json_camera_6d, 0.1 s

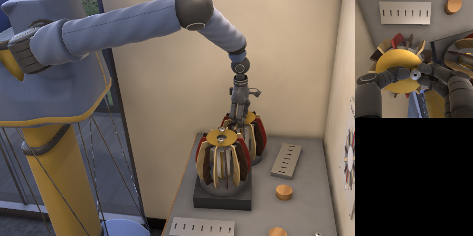R 285 9 1619, 10 86 50, -49 49 -72, 14, tips 0 -19 158, 15 17 159, -15 18 159. Base. Camera 1071, -10 -86 -51
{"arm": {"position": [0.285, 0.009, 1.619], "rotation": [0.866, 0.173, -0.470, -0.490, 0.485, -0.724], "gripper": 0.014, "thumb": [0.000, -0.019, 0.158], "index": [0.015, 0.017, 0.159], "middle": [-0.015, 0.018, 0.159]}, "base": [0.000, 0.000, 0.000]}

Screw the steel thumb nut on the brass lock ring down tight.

{"arm": {"position": [0.286, 0.010, 1.618], "rotation": [0.571, 0.365, -0.736, -0.815, 0.363, -0.452], "gripper": 0.001, "thumb": [0.000, -0.014, 0.156], "index": [0.015, 0.013, 0.158], "middle": [-0.015, 0.014, 0.158]}, "base": [0.000, 0.000, 0.000]}
